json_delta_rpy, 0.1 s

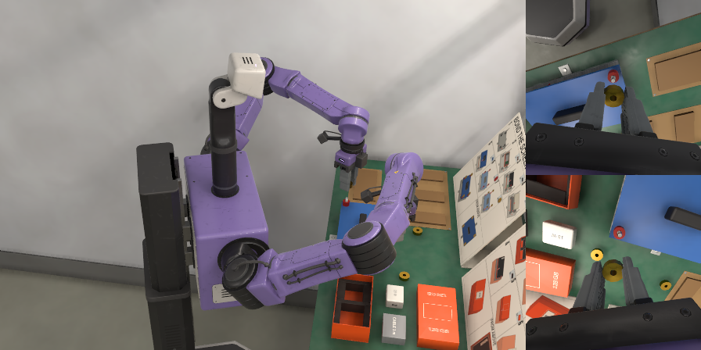R 487 -52 135, 1 0 -100, -12 99 0, 27. L 430 190 128, 0 0 -100, 74 67 0, 25. Base. Camera -98 -1337 1325, 14 79 -59, 98 -18 0

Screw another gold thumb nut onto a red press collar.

{"right": {"position": {"x": -5.1, "y": 1.8, "z": -2.0}, "rotation": {"roll": -0.3, "pitch": 0.2, "yaw": 1.3}, "grip": 0.00}, "left": {"grip": 0.00}}
